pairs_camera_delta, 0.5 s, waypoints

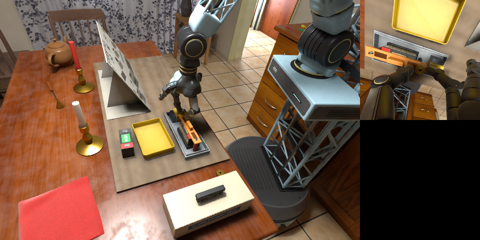R 14 -35 832, -7 73 68, -60 -58 56, 30, tips 0 -28 176, 30 115 165, 0 25 178, -30 118 163. Camera 648, 7 -73 -68

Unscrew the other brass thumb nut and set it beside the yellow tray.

position x=+0 y=+1 z=+2 rotation rx=-4.1 ry=+43.8 rz=+41.3 grip=-9 thumb thumb_x=+0 thumb_y=+5 thumb_z=+0 index index_x=+0 index_y=+10 index_z=-8 middle middle_x=+0 middle_y=-4 middle_z=+0 ring ring_x=+0 ring_y=+7 ring_z=-6
